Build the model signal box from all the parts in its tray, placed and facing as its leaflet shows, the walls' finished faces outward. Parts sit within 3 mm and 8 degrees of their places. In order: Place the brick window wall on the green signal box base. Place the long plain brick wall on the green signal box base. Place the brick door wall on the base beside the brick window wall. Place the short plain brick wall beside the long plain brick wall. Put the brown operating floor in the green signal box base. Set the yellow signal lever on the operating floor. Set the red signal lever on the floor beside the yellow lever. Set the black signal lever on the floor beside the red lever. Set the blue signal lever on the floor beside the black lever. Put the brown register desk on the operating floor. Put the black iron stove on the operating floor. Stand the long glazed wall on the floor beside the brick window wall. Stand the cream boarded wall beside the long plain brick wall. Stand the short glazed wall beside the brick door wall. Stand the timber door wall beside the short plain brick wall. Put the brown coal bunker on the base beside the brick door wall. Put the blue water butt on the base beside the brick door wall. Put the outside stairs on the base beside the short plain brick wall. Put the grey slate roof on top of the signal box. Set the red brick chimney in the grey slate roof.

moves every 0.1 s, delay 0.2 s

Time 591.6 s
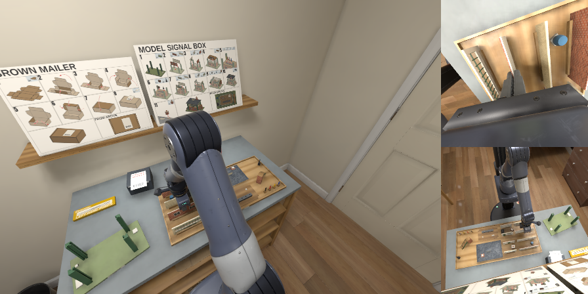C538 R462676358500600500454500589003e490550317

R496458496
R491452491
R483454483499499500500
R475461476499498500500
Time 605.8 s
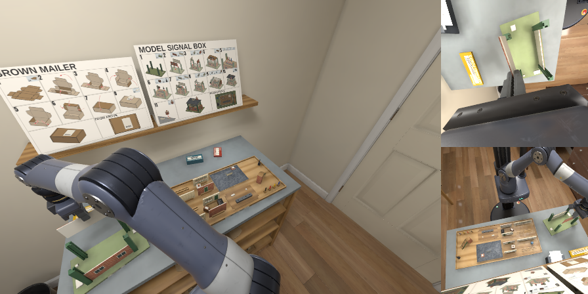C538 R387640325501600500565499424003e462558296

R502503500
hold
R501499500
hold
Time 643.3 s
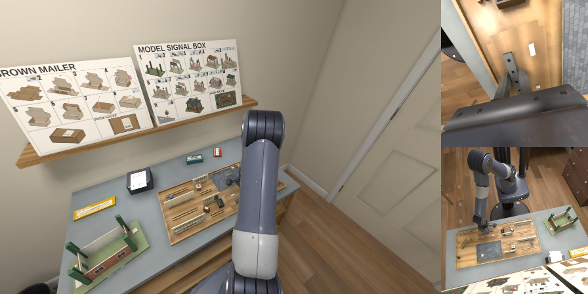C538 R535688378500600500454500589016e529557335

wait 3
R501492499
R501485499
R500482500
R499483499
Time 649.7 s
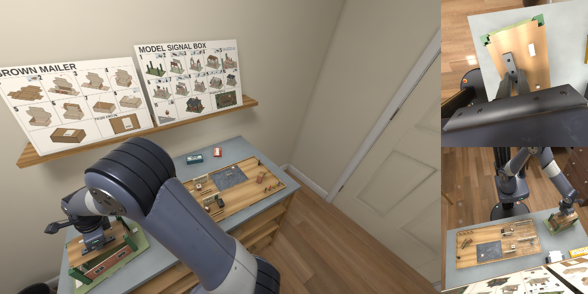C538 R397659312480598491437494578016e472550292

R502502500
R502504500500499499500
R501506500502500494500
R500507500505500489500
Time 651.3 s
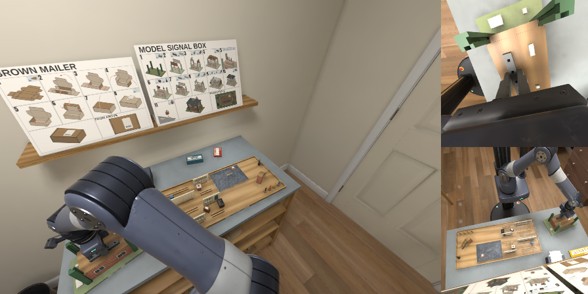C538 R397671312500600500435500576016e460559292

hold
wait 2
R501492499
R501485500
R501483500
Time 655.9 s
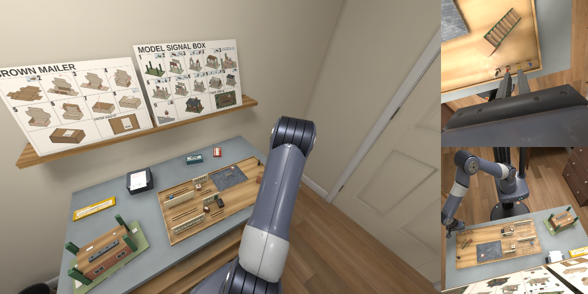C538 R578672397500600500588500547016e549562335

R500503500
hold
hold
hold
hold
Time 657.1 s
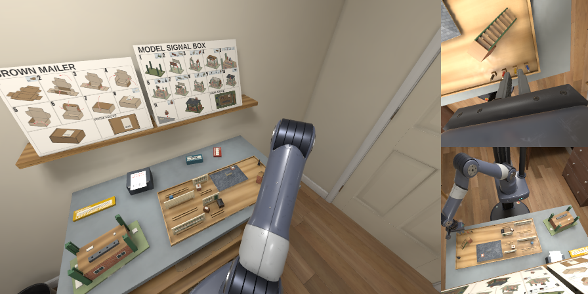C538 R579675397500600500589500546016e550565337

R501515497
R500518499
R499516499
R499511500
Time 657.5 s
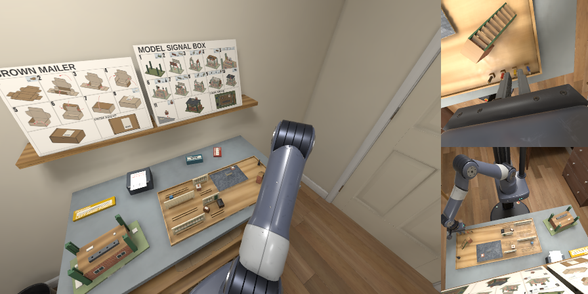C538 R579680396500600500589500546016e551566338

R500505499
R500501500501500500500
R500500499
hold
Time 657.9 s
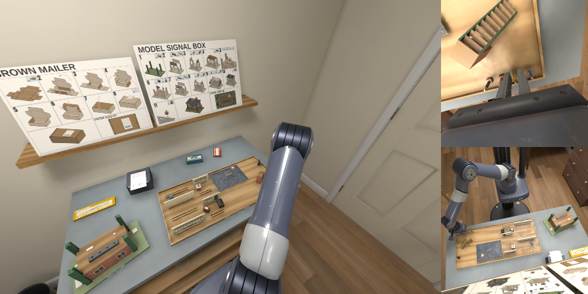C538 R579684397500600500589500546016e552569340

R500499499500500500484
hold
hold
hold
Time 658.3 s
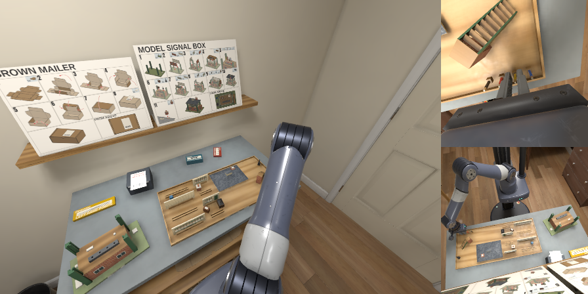C538 R579685396500600500589500546009e552569340

hold
hold
R499492500
R500485500
R500483499
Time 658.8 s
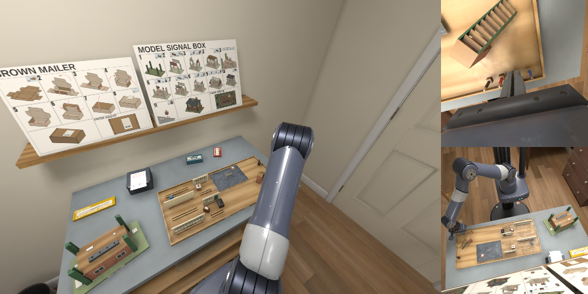C538 R579684396500600500589500546003e552569340

R499484499
R495482497
R490478495
R478482488500497500500
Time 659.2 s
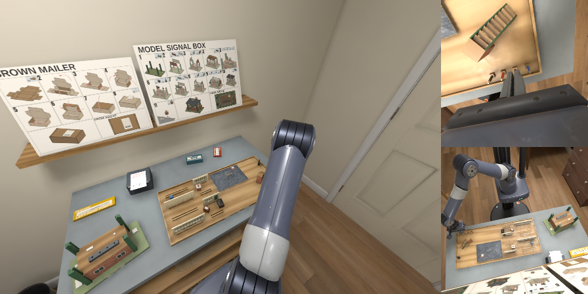C538 R579677396500600500589500546003e551566337

R466486482500493500500
R457490478500490500500
R454491476500490500500
R452492475499489500500
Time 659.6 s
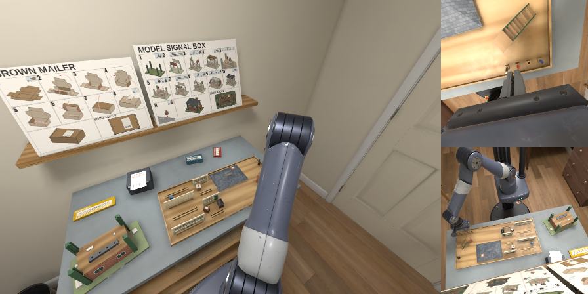C538 R568670391500600501585499552003e545558332

R451492475499488500500
R452493476500488501500
R453492476500488501500
R452492475500487501500
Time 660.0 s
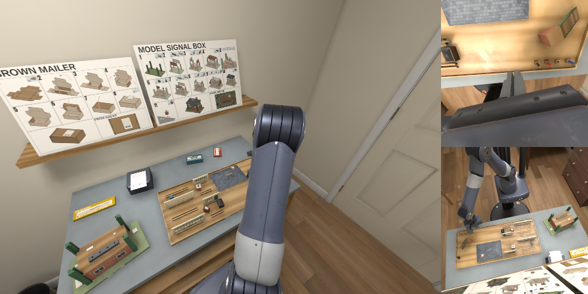C538 R547667381501600500575499566003e534549324

R452492475500486500500
R452492475499486500500
R453492476499486501500
R452493476500485501500
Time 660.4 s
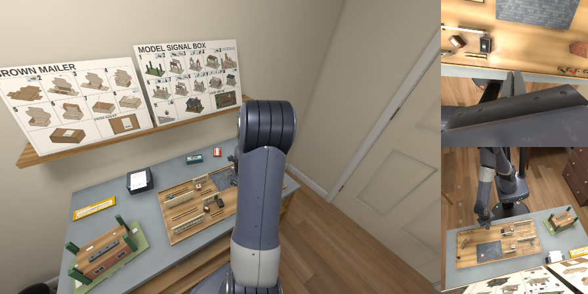C538 R526664371501600501560499580003e524543315

R452493476500485501500
R452492476500484500500
R453492477500484500500
R453493476499485501500
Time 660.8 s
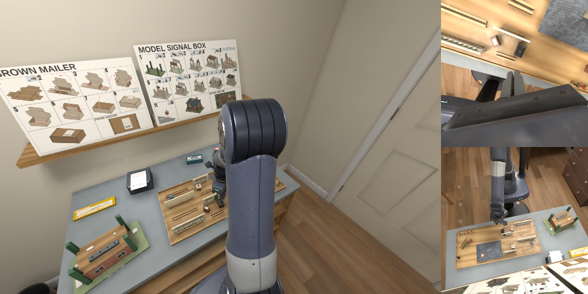C538 R505661361500600501541499591003e516539307

R452492476499485501500
R452492476499484501500
R452492477500484501500
R451492477500484501500
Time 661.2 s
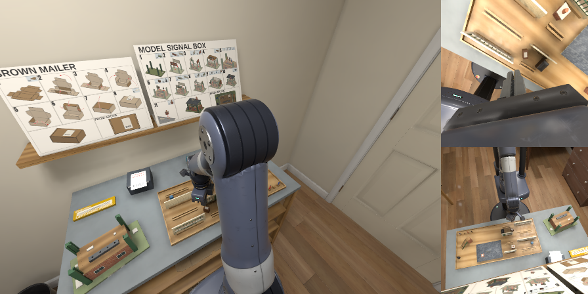C538 R484658350501600500519500598003e510537300

R452492477499485501500
R452493477499485500500
R451493477500485500500
R452493477500485501500
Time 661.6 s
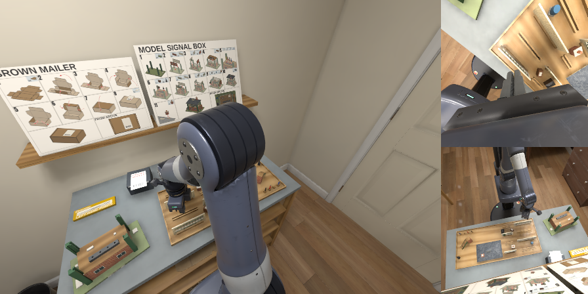C538 R463654340500600500496500600003e504537295

R453492477499485501500
R451492477499486501500
R451492477500486501500
R452493477500486500500
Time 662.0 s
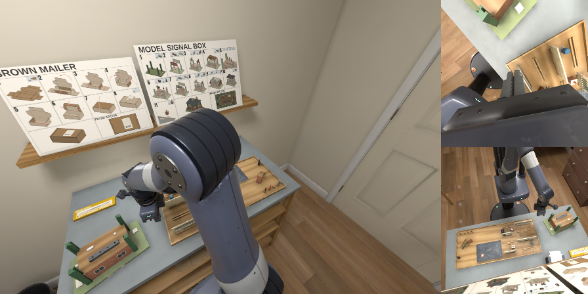C538 R442651330500600500473500596003e496538292

R453493477499487500500
R451492477499488501500
R452492477500488501500
R453493477500487501500
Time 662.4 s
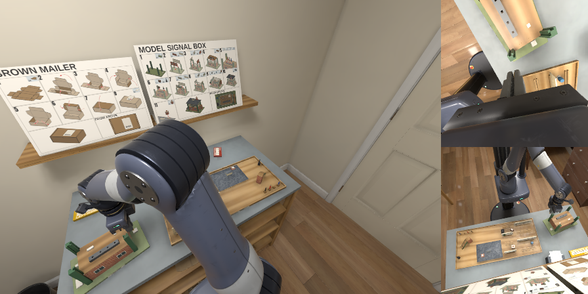C538 R421648320501600500455500589003e486541291

R453496477500487501500
R457504478500490501500
R462514480500493500500
R473526487
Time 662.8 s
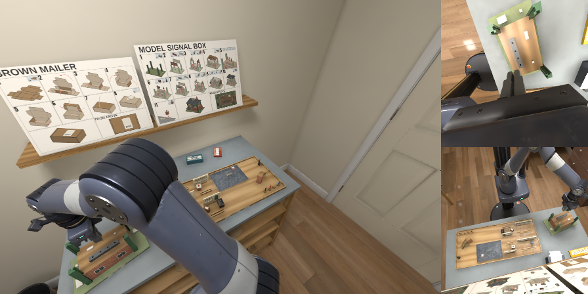C538 R400646310500600500439500579003e474547288

R484534492499499501500
R493529496
R499518499
R501509500
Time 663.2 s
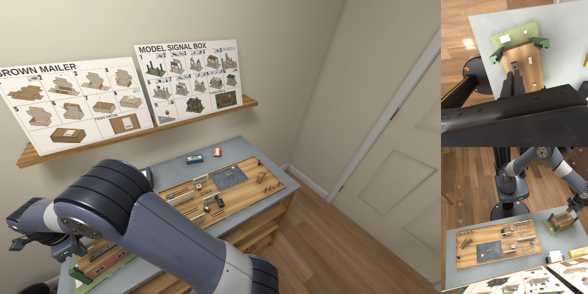C538 R390658305500600500435500576003e462557287

R502504500
hold
hold
hold
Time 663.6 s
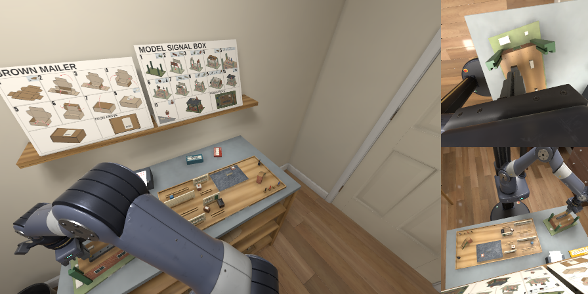C538 R389662305500600500435500576003e460559288

hold
hold
R502499501
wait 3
R502501500
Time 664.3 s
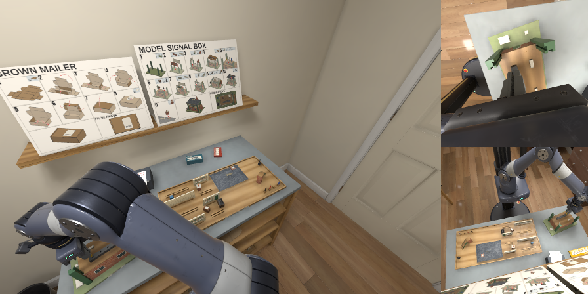C538 R390662305500600500435500576003e460559288

R502503500
R501504499
R501504499
R501503500
R501503500
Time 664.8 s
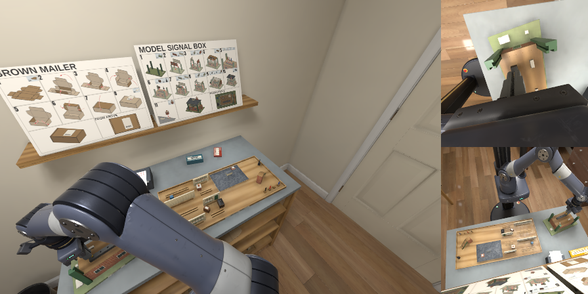C538 R390663305500600500435500576003e459559288

R501504500
R501504500
R501503500
R501503500
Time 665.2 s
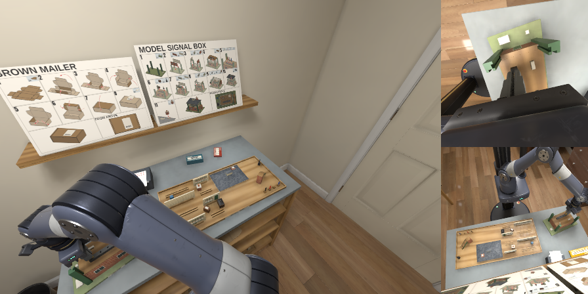C538 R390665305500600500435500576003e459560288

R501503500
hold
hold
R501500500500500500510
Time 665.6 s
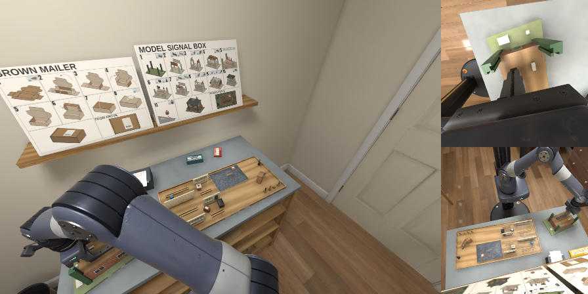C538 R390667305500600500435500576003e458560288

hold
hold
hold
hold
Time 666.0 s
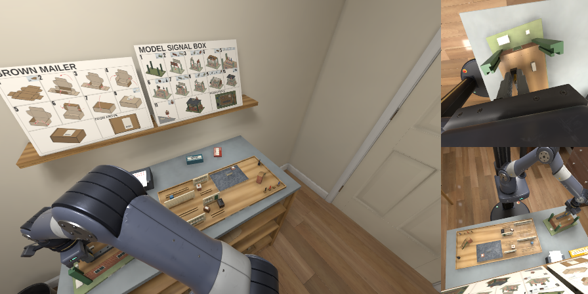C538 R390667305500600500435500576013e458561288

hold
R501492500
R501485500
R501479500
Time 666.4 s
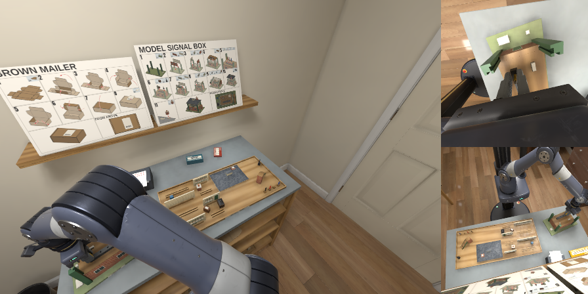C538 R390667305500600500435500576013e458561288

R501478500
R502481500
R503483501
R509480504
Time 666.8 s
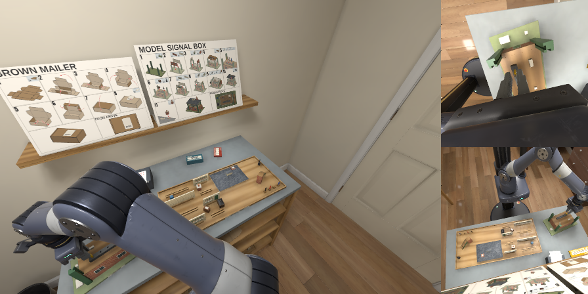C538 R390659305500600500435500576013e461558288

R517477508500501500503
R529484513500505500500
R539495519500509500500
R545503522500511500500
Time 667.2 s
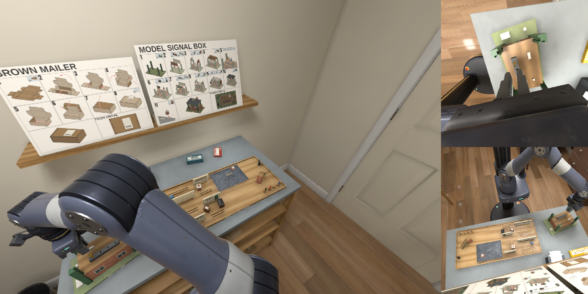C538 R393651307500600500436500577017e466553287

R548505523500511500500
R549506523500512499500
R549506524500513499500
R550506524500513500500
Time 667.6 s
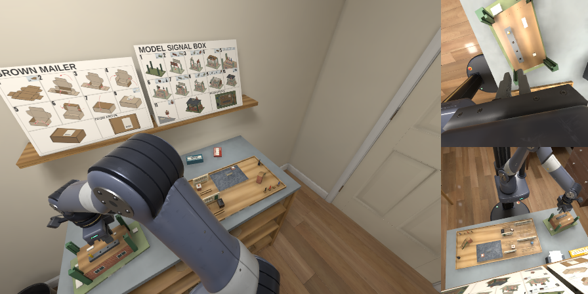C538 R411651315499600500448500585016e478546290

R550506524501513500500
R549507523501514499500
R548507523500514499500
R548506523500515500500
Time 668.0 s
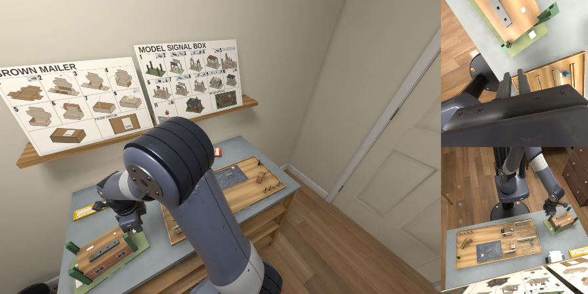C538 R432654326499600500465500594016e488541293

R550506524500516500500
R549506523500515499500
R549507524501515499500
R548507524501516499500
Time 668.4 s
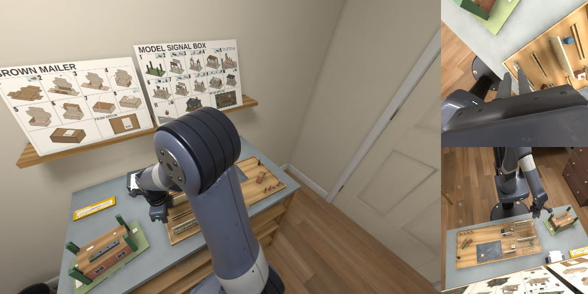C538 R453657336499600499487500599016e497538296

R548507523500516500500
R548506523500516500500
R549506524501516499500
R548507524501516499500
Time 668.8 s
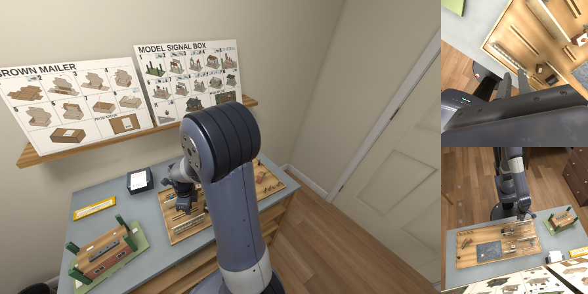C538 R474661346500600499511501599016e505538300

R548507524500517499500
R548507525500516499500
R548507525500516499500
R548507525501516499500
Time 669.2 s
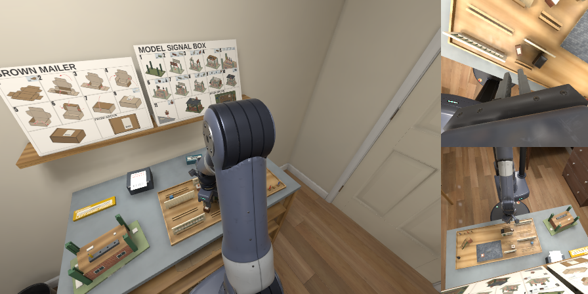C538 R495664356500600500535501594016e511539306

R547507524501515499500
R548507524500515499500
R548507524500514500500
R548507525501514500500
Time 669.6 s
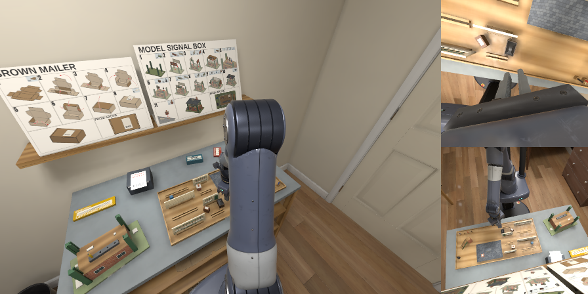C538 R516667366500600500556500583016e519542314

R548507525501513499500
R548507525500513499500
R548507524500513499500
R547507524500512499500
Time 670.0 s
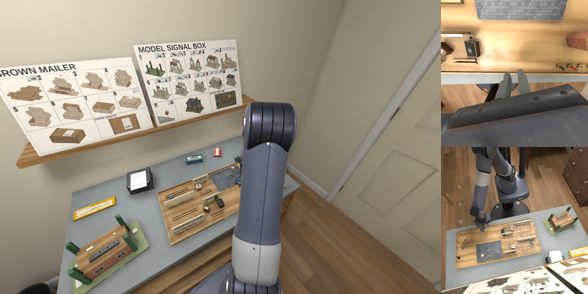C538 R537670376500600500572500569016e529547322

R547507524500511499500
R546507523500510500500
R541506520501508500500
R530504515501505499500
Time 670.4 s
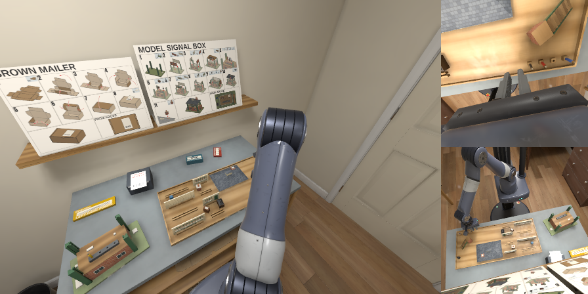C538 R558673386500600499584500555016e539554330

R518502509500503499500
R509500504
R503500501501501500500
hold
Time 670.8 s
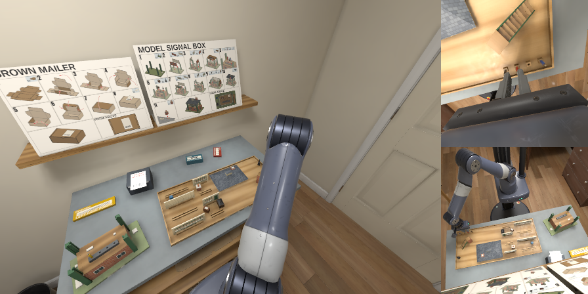C538 R572675393500600500588500547016e547561334

hold
R500499499
hold
hold
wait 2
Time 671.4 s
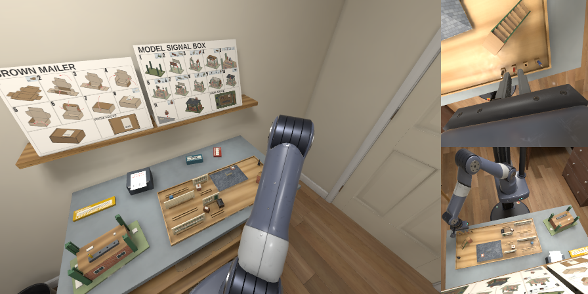C538 R573675393500600500589500546016e547561334

hold
R498500499
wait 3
R500504500
R500509500
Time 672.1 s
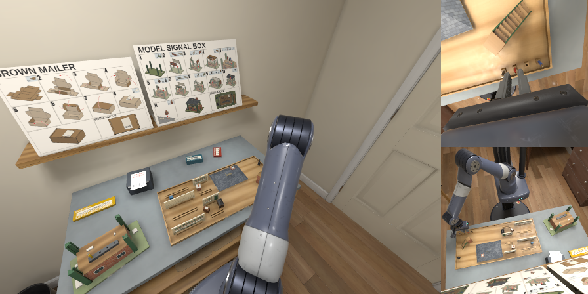C538 R572675393500600500589500546016e547561334

R500515500
R500518499
R499516499
R500511499
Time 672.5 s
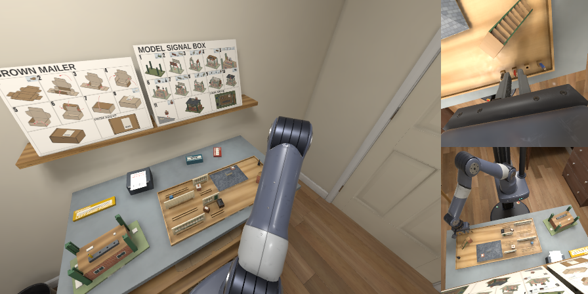C538 R572680393500600500589500546016e548563336

R500506499
hold
hold
R499499500500500500483
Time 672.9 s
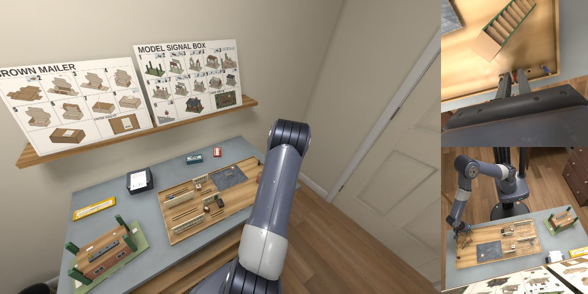C538 R572685393500600500589500546016e549566338

hold
hold
R500499499
hold
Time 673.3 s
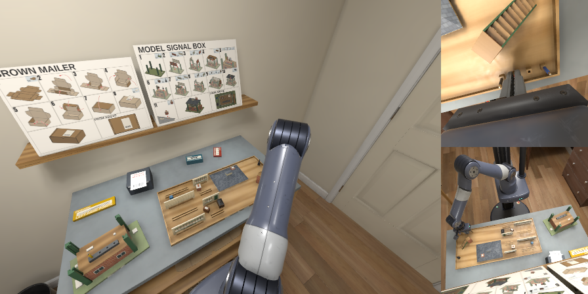C538 R572685393500600500589500546004e548566338

hold
R500492500
R500485500
R500483499
R499484498
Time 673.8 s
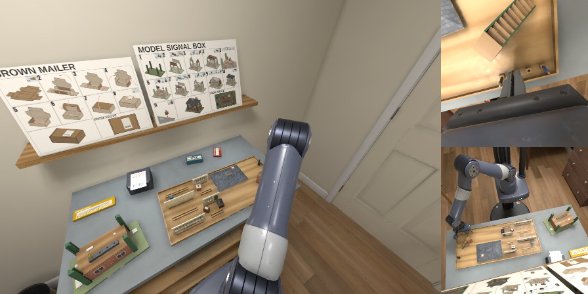C538 R572683393500600500589500546003e548565338

R496482497
R490479495500499500500
R478481489500496500500
R467486483499493500500
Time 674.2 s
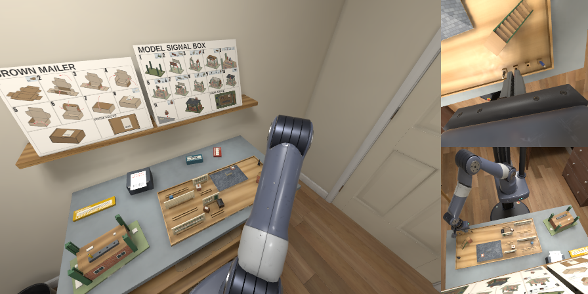C538 R571675392500600500589500546003e547561335

R459490479499490500500
R455491477500489500500
R452492476500488500500
R451492475500488500500
